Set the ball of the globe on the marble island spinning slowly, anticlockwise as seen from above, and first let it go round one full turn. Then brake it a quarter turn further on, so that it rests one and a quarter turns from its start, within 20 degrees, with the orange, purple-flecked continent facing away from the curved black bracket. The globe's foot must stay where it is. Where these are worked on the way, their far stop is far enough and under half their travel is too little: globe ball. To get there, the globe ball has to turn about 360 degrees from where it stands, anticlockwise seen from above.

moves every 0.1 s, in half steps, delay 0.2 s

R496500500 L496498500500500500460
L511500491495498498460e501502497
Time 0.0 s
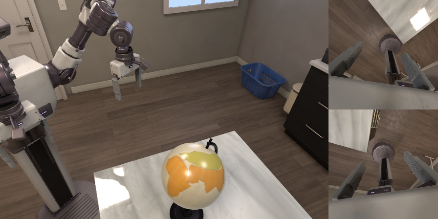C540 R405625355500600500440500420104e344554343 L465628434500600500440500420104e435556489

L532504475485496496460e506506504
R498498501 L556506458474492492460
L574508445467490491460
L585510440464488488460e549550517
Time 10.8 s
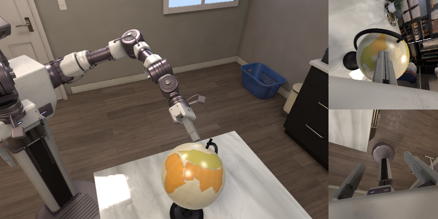C540 R405625355500600500440500420104e344554343 L527637372542543420454434440000e465596483

L466470449
L477472443
L491480445500500500500
L500486452
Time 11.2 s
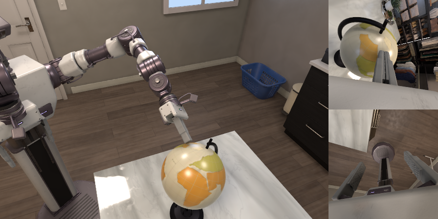C540 R405625355500600500440500420104e344554343 L520630363542543420454434440000e464591477

L506494464
L508500474
L505504487
L502504495
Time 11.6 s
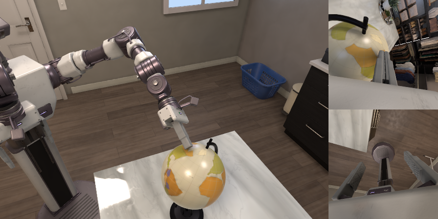C540 R405625354500600500440500420104e344554343 L521627355541543420454434441000e464590470

L500498500
L499490503
L497478503
L494468505
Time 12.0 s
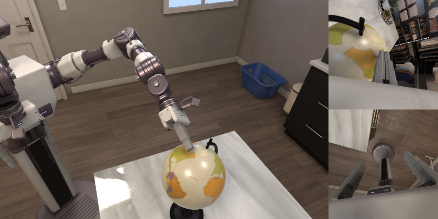C540 R405625355500600500440500420104e344554343 L521627354541544420454434440000e463590469

L491472504
hold
hold
hold
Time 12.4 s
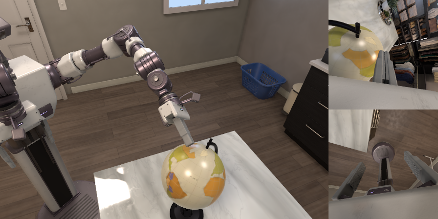C540 R405625355500600500440500420104e344554343 L521622355541543420454434440000e462587469

hold
L489480514500500500540
L479458531500500500540
L467440550499500498540
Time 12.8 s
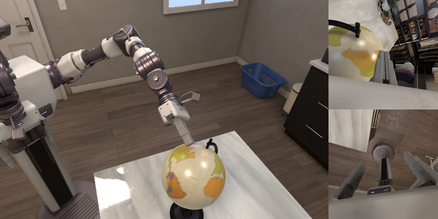C540 R406625354500600500440500420104e344554343 L521622356541544420454434440002e462587470

L460438562500500500540
L456440568500500500540
L456446568500500500540
L463460558500500500540
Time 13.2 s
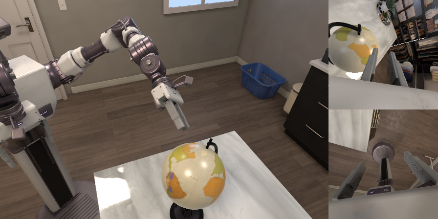C540 R405625355500600500440500420104e344554343 L514610367542543420454434441036e458581482

L470472546500500500540
L483486525501500502540
L491494509501500502540
L496498500502500499533
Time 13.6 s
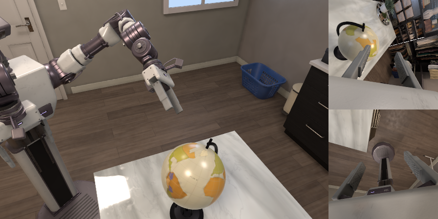C540 R405625355500600500440500420104e344554343 L508604377542543420454434441071e455579492

hold
hold
hold
hold
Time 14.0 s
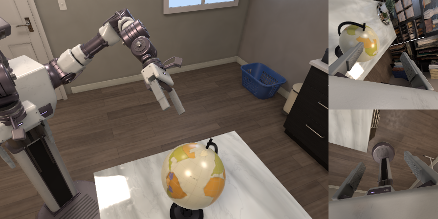C540 R406625354500600500440500420104e344554343 L508604376542543420454434440104e455579492

hold
hold
hold
hold
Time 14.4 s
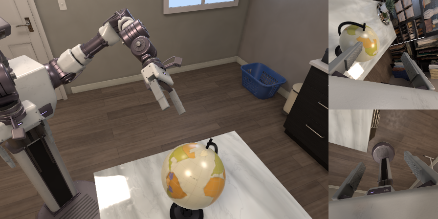C540 R406625355500600500440500420104e344554343 L508604377542543420454434440104e455579492

hold
hold
hold
hold
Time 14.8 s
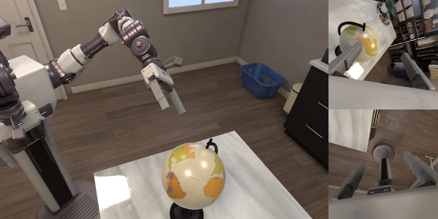C540 R406625355500600500440500420104e344554343 L508604377542543420454434440104e455579492

hold
hold
hold
hold
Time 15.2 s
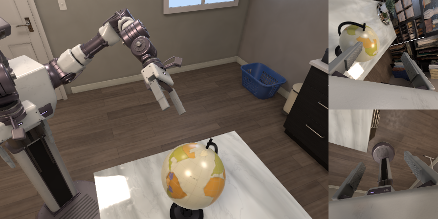C540 R406625355500600500440500420104e344554343 L508604377542543420454434440104e455579492

done
